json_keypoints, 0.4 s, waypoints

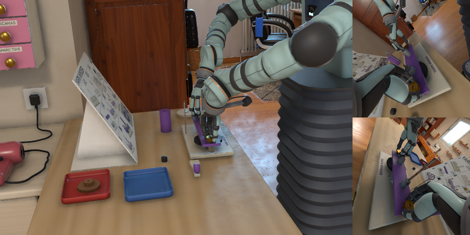R 427 -122 60, -2 0 -100, 72 69 -1, 18, tips 12 24 104, 20 54 105, 5 56 105. L 439 94 60, 0 1 -100, -23 97 1, 19, tips 14 -23 104, 20 -55 105, 6 -55 105. Base. Camera 668 1201 529, -11 -94 -34, -99 14 -6
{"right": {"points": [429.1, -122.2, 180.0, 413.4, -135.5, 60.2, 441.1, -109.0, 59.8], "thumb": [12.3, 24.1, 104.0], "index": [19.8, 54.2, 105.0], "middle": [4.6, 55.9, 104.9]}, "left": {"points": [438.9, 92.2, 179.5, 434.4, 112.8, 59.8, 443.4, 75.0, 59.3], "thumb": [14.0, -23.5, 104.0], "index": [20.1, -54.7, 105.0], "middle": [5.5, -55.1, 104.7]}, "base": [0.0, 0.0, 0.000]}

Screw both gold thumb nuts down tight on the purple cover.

{"right": {"points": [429.1, -122.4, 179.7, 417.0, -122.2, 59.7, 440.8, -123.3, 59.6], "thumb": [14.6, 39.3, 99.3], "index": [18.4, 45.4, 102.2], "middle": [4.6, 48.2, 102.4]}, "left": {"points": [439.0, 93.1, 179.1, 445.1, 104.1, 59.2, 432.1, 83.8, 59.1], "thumb": [13.3, -37.8, 99.0], "index": [18.9, -47.6, 102.8], "middle": [5.2, -47.3, 101.8]}}
